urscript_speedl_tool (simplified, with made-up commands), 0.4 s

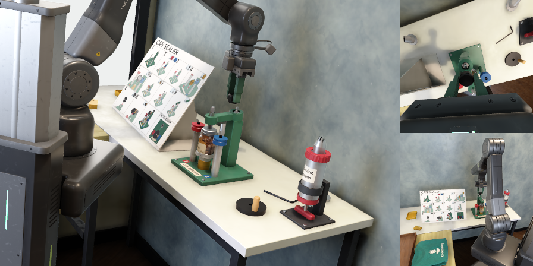R 157 412 1555, 0 100 0, 37 0 -93, 32. Base. Camera 642, 5 33 94, 99 -14 0

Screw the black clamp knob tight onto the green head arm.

speedl(in_tool([-0.002, -0.004, 0.001, 0.00, 0.00, 0.00]), a=5)
rq_move(255)
set_base([0.000, 0.000, 0.000])
